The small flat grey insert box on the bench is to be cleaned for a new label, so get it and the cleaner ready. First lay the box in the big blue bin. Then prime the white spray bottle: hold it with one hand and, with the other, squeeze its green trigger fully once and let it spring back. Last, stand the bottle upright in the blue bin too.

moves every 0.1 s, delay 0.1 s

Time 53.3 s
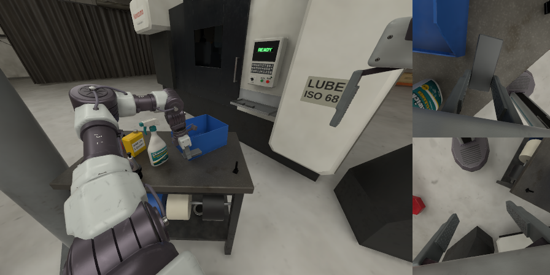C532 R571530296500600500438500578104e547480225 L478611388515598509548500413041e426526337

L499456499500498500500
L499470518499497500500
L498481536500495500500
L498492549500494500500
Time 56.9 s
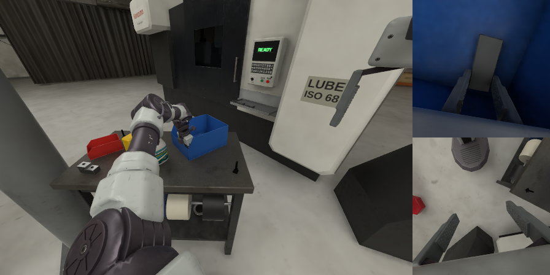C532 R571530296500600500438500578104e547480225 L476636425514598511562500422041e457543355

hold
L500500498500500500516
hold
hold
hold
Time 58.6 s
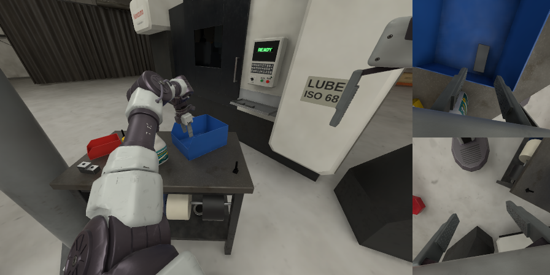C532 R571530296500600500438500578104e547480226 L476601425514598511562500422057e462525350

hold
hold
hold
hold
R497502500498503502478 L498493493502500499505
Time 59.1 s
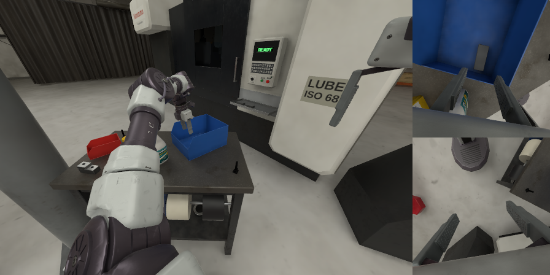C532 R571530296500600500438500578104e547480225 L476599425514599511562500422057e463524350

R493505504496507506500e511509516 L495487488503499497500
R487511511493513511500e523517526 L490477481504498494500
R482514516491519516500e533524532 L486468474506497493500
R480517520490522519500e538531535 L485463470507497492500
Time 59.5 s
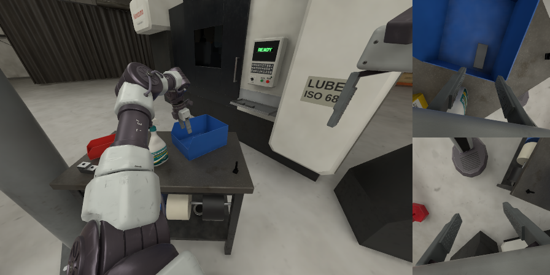C532 R568533300489599493448500586082e555485233 L473593420519597516564500423062e446519343

R479517521491522521500e539533531 L484462469507497491500
R479516523494522522500 L484462469507497491500
R479515524495523523500 L484462469507497492500e454499465
R478515526497524524500 L482462468508497492500e458493458
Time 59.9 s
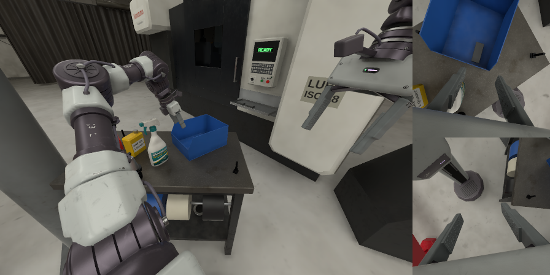C532 R559540310459591490477500597082e569497243 L467578409529592527567500426062e422519330

R477515529499524525500 L478462468508496491500e459496455
R477515531501526526500 L471465472509496489500e459503453
R478515533503526526500 L462474479510496489500e460514455
R479515535505526526500 L453482485512496488500e460526456
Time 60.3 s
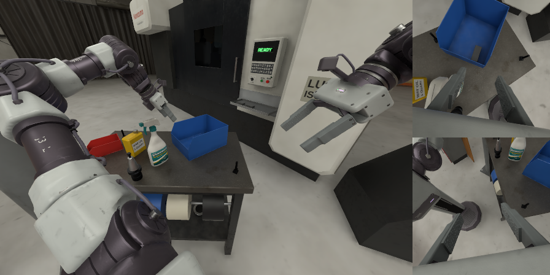C532 R550546322430571508511500599082e586511245 L457564398539583540571501430062e405520310

R481513536508526525500 L449488490513495488500e463536460
R483512536511527524500 L448492493513495488500e469541466
R486511536513527523500e542582490 L451496495512495489500
R488510535515527523500 L461501497510496491500
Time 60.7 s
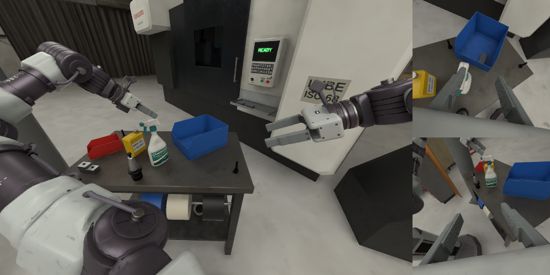C532 R543552337419542541545500589082e607540242 L437560394549566557575500434062e392536295

R488509534517526521500 L475509499507497494500
R490508530516524518500 L488513501504499497500
R493507524514519514500 L496513502
R495504515511513509500 L500508501
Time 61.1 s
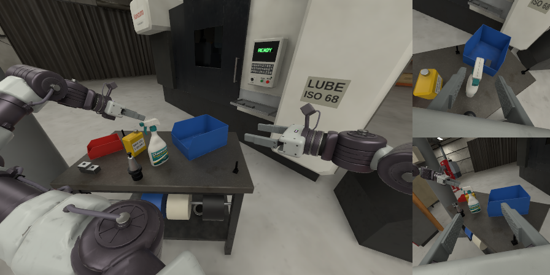C532 R538556351431510572572500569082e610567242 L428564395552557563577500437062e388545291

R498501506506507505500 L501503499
hold
hold
R499499498
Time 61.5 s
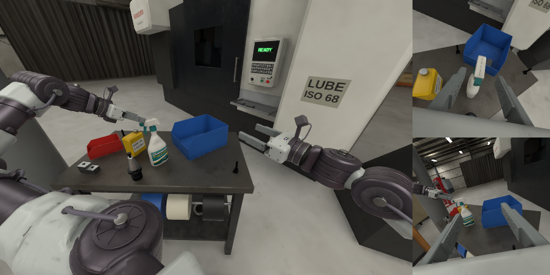C532 R538557354438500578578501562082e609572242 L428565395552557564577500437062e388545291

hold
hold
R499499497 L500499499
R499498496
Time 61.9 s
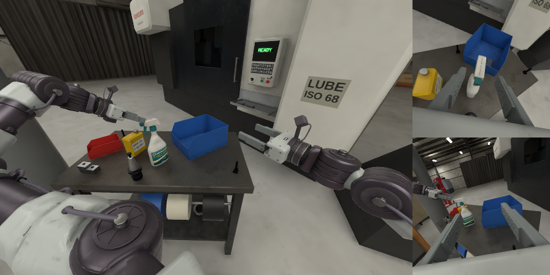C532 R538558354438500578578500562082e609573242 L428566395552557564577500437062e388545291

R499498497
hold
hold
hold
L503502503
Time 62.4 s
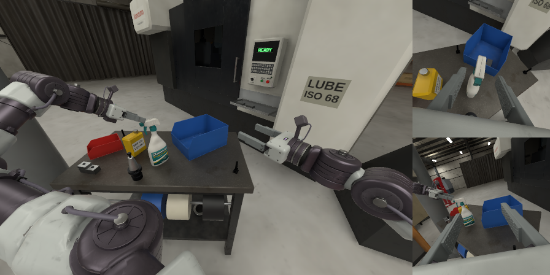C532 R537557354438500578578500562082e609572242 L428566395552557564577500437062e388545291

L507507507
L513514514500499500500
L516519519
L517519520
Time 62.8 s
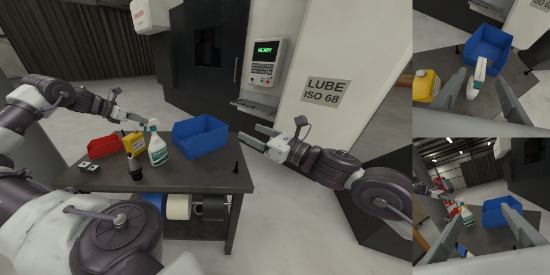C532 R537557354438500578578500562082e609572242 L432570400551557564578500437062e390548296

L514516516
L510510510
L506506505500499500460
L503502502501499500460
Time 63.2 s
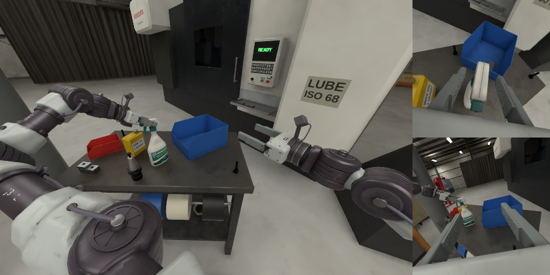C532 R537557354437500578578500563082e609572242 L437576406551558564578500437062e391550301

L501501501501500500460
L500500499500500500460
L500499499500500500466
hold
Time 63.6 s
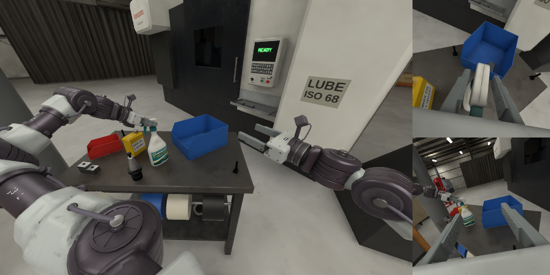C532 R537557354438500578578500562082e609572242 L437577407551557564578500438035e391551301

hold
hold
hold
hold
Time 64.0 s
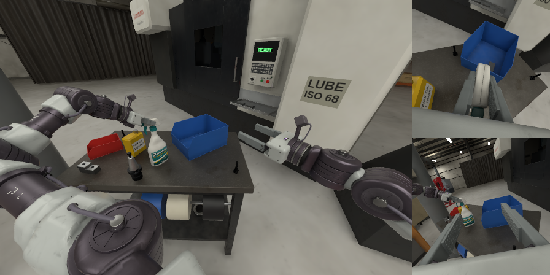C532 R537557354438500578578500562082e609572242 L437577407551557564578500438023e391551301

hold
hold
L500498497
hold
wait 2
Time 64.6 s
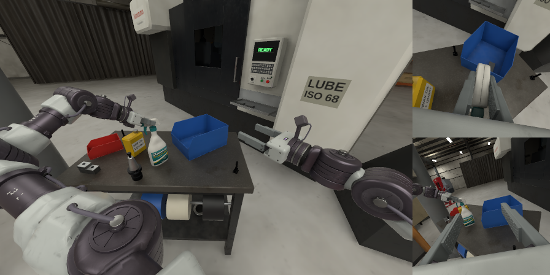C532 R537557354437500578578500562082e609572242 L437577407551557564578501438023e391551301

L500493497
L501487496
L507479493
L515475488501501499500
L526474478501502499500
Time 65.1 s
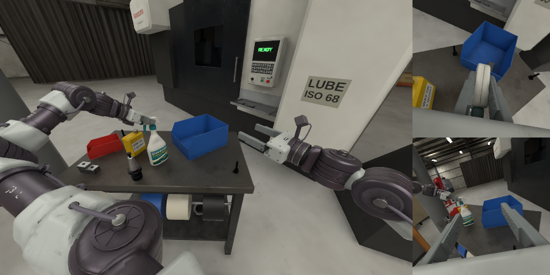C532 R537557353437500578578500563082e609572241 L439573405550558564578500438023e392548301

L536478470501503499500
L543483465502503499500
L546486464501503499500
L548487466501504500500
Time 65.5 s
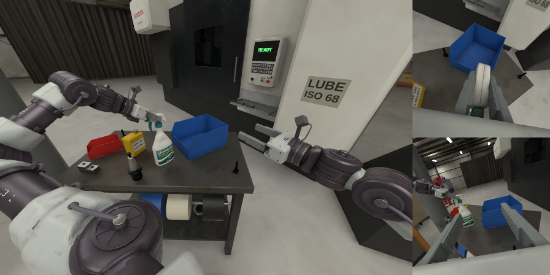C532 R537557353437500578578500563082e609572241 L454566394553558562576500435023e390548299

R500499498 L550487470501504500500
L553486476501504499500
L555485481501505499500
L557484486501505500500e521491540
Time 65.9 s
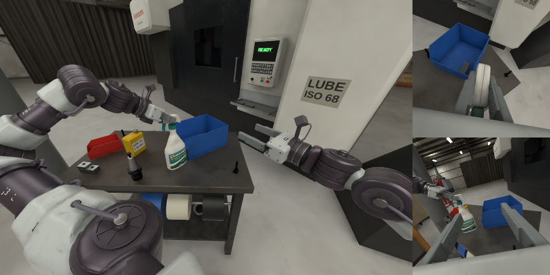C532 R537557354437500578578500563082e609572242 L474562384556558559573500432023e394544306

L557484488501504500500
L556484489501504499500
L554483490502504498500
L548484490501504498500
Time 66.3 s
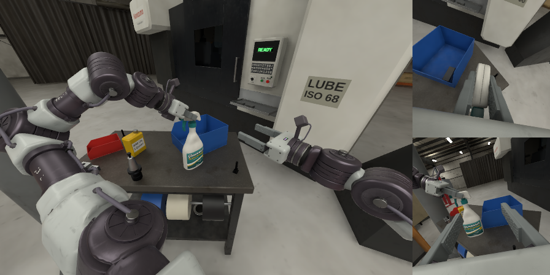C532 R537558353438500578578500562082e608572241 L496557380558559556569500428023e406540323

L543485490501504498500e523473515
L541485491501504499500e519456500
L544484489501504500500e524447496
L547484488501504500500e531448498
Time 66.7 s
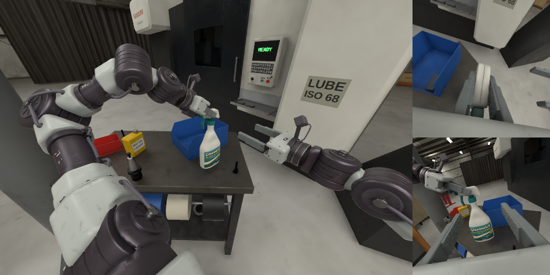C532 R537558353437500578578500563082e608573241 L514553377562558553566500425023e415525326

L542485490501503500500
L531488493501503500500
L515491495
hold
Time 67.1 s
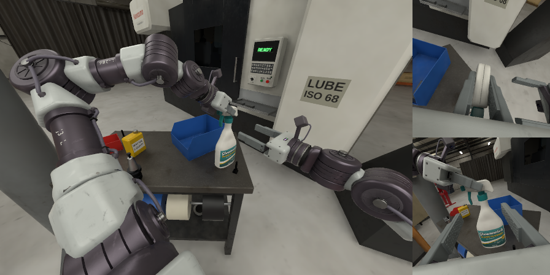C532 R537558353438500578578501562082e608573242 L529550375564558551562500422023e423513327

hold
hold
hold
L501496498501500499500
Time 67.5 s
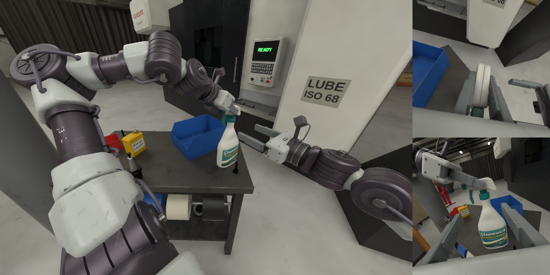C532 R537558353437500578578500563082e608572241 L530550375564558551562500422023e424512326

R500499499
R495499503 L499497497
R489498508
R482498516
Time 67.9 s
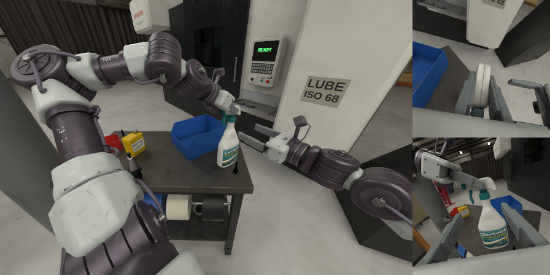C532 R536558355437500578578500563082e606572244 L530550375564557551562500422023e423513326

R477498524
R473499530
R471499532
R475499527
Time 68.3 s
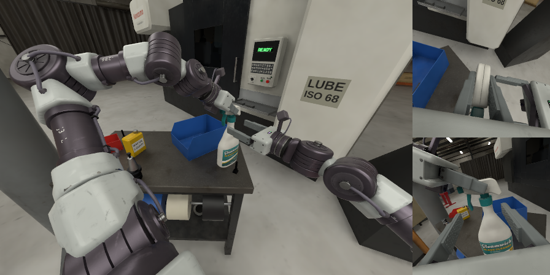C532 R527558366437500578578500563082e596570255 L530550375564557551562500422023e424513326

R480498521
R488498512
R493498506500501500463
R497499502
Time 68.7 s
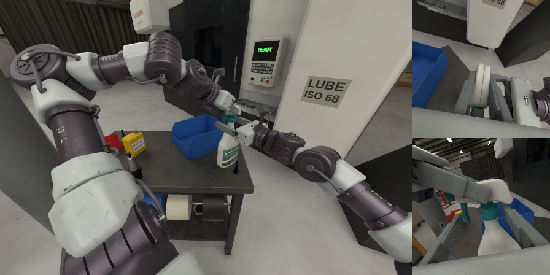C532 R519557374437500578578500563082e589569260 L530550374564557551562500422023e424512326

R498499500
hold
hold
R499498498
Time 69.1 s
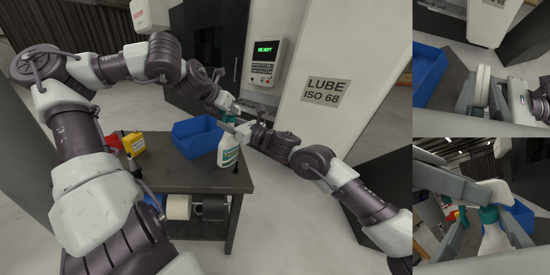C532 R519558375438501578578500562061e588568261 L530550374564558550562500422023e424512326

hold
hold
R498498495500499501490
hold
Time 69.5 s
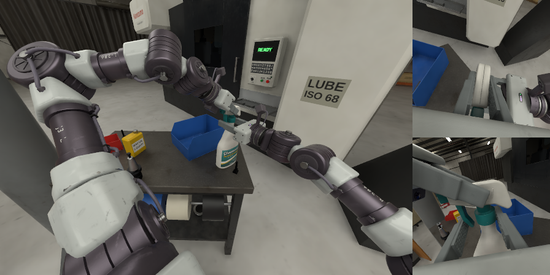C532 R519558376438501579579499562052e588568261 L530550374563559550562500422023e424512325

hold
hold
hold
hold
R498497496500499501522
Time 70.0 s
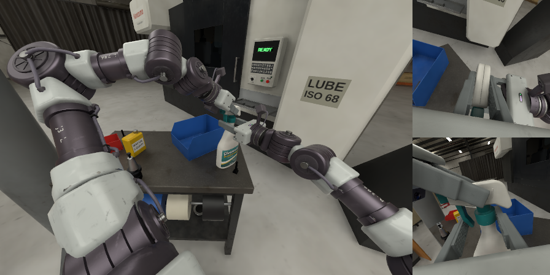C532 R519558376438501578578499562052e588568261 L530550374563559550562500422023e424512325

hold
R499498496
hold
hold
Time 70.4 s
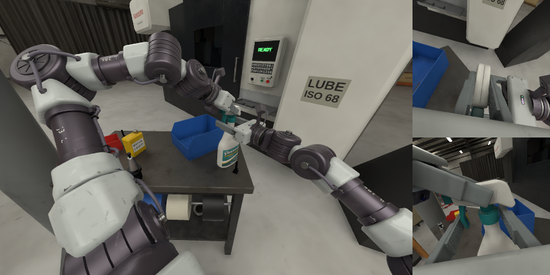C532 R519557375437500578578500563074e588568261 L530550375564558551562500422023e424512326

hold
R501499496500500500508
R505499491
R511499483
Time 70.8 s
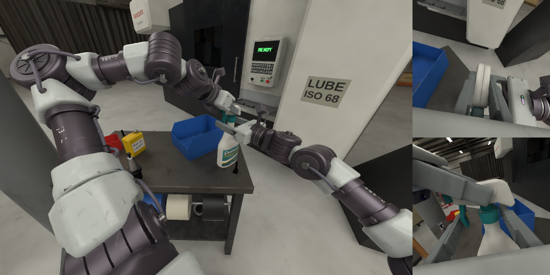C532 R520557374437500578578500563079e589569260 L530550375564557551562500422023e424512326

R520498473
R525498466
R528498463
R525498466
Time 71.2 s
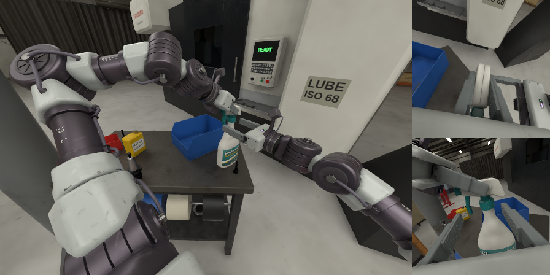C532 R529557363438500578578500562082e600571250 L530549375564557551562500422023e424512326

R518498474
R511499483
R504499491
hold
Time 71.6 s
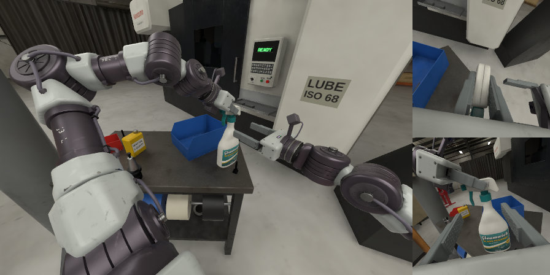C532 R534557356438500578578500562082e606572244 L530550375564557551562500422023e424513326

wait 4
R500498497
hold
hold
hold
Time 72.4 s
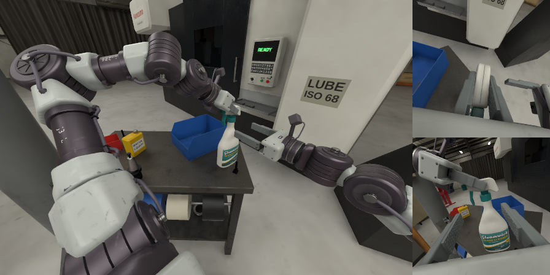C532 R534557355437500578578500563082e606572244 L530550375564557551562500422023e424513326

L495494503500499500500
L490490510500497500500
L482484521501495500500
L476480531502494499500
L471476538501493499500
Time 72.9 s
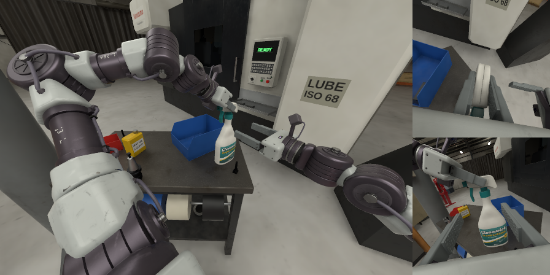C532 R534557355437500578578500563082e606572244 L525546381561558554566500425023e422513325

L468475542501491499500
L467473543501490499500
R501498497 L468474542501491499500
L467474542501491499500
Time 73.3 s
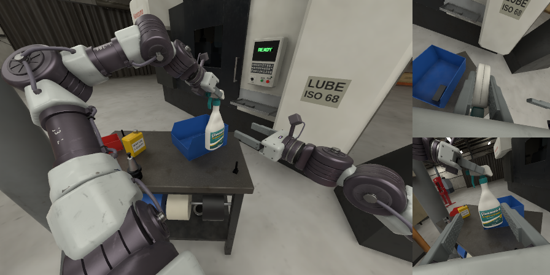C532 R534557355437500578578500563082e607572243 L513537399555558560574500433023e423512324

L467478543501491499500
L467483543502491499500
L467490542501491499500
L466496543501490500500
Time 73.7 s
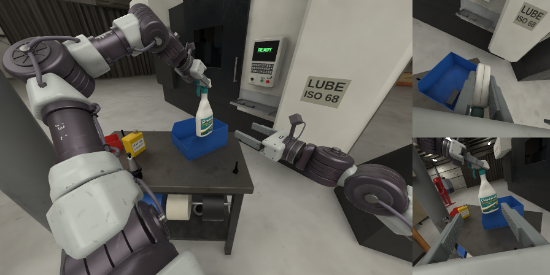C532 R535557355437500578578500563082e607572243 L499531417548557567581500442023e426509325

L465500545501490500500
L465502546501490500500
L464503546501490499500
L466502543501491500500
